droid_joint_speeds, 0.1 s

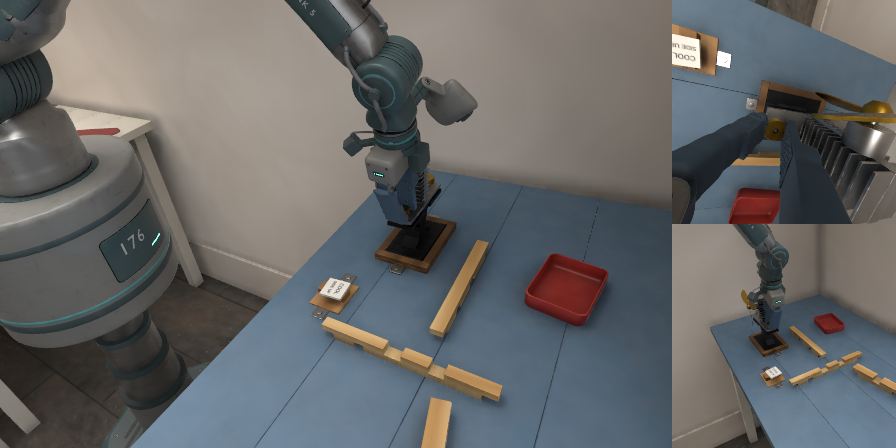R joints -6 50 92 24 37 7, 639 119 920, 3 24 -97, 34 91 24, 22. Torso joints 278. Base. Camera 733 -509 1340, -28 77 -58, 96 25 -12

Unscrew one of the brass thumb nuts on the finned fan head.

[-0.04, 0.10, -0.24, -0.31, 0.43, -1.84, 0.89, 0.000, 0.000, 0.000, 0.00]
